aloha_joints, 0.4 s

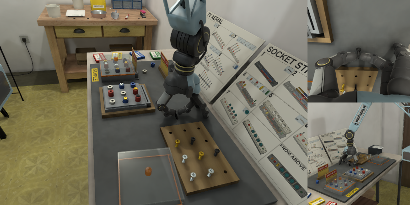R joints -15 44 11 107 -17 29 33, 644 264 28, 1 1 -100, 100 9 2, 9, tips 0 -18 158, 30 102 172, 0 14 160, -30 103 172. Torso joints 567. Camera 434 -233 483, 19 77 -61, 98 -18 7
[-0.268, 0.774, 0.201, 1.876, -0.289, 0.502, 0.573, 0.06, 0.000, -0.018, 0.158, 0.030, 0.102, 0.172, 0.000, 0.014, 0.160, -0.030, 0.103, 0.172, 0.567]

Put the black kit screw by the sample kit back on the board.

[-0.263, 0.783, 0.206, 1.863, -0.285, 0.524, 0.567, 0.17, 0.000, -0.025, 0.158, 0.030, 0.125, 0.156, 0.000, 0.023, 0.160, -0.030, 0.124, 0.156, 0.567]
